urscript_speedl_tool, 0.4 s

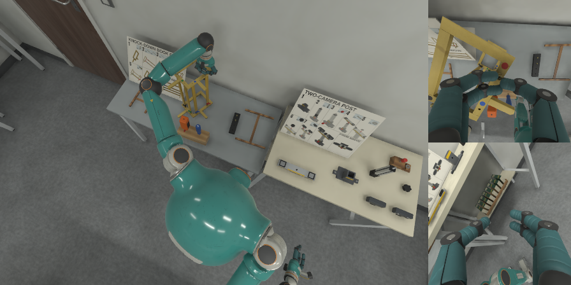R 454 1221 -166, 57 58 59, 24 56 -79, 34, tips 0 -26 145, 12 25 146, -12 25 146. L -34 934 718, -2 99 11, 91 6 -40, 0, tips 0 9 130, 12 -10 132, -12 -2 128. Base. Camera 1295, 1 94 33, 100 -1 0

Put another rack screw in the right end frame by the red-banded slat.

speedl(in_tool([0.000, 0.000, 0.000, 0.00, 0.00, 0.00]), a=5) # right
rq_move(187) # right
set_thumb([0.000, 0.000, 0.000]) # right
set_index([0.000, 0.000, 0.000]) # right
set_middle([0.000, 0.000, 0.000]) # right
speedl(in_tool([-0.001, 0.001, 0.007, 0.00, 0.00, 0.00]), a=5) # left
rq_move(255) # left
set_thumb([0.000, 0.000, 0.000]) # left
set_index([0.000, 0.000, 0.000]) # left
set_middle([0.000, 0.000, 0.000]) # left
set_base([0.000, 0.000, 0.000])
